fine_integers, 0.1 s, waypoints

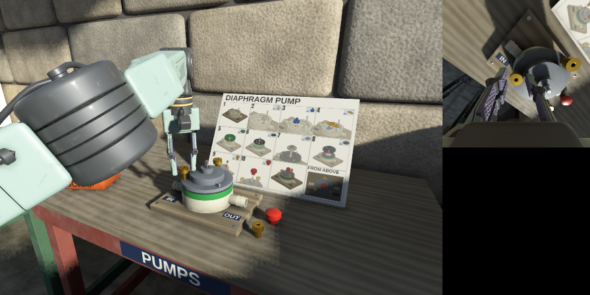R 791 -60 122, 0 0 -100, 72 -69 0, 36. Base. Camera 322 -442 372, 82 47 -33, 49 -87 -1
79113,-6036,12197,-28893,-12279,14,3564,0,0,0

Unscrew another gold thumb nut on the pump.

79113,-6037,12197,-28888,-12292,6,1166,-1,0,0
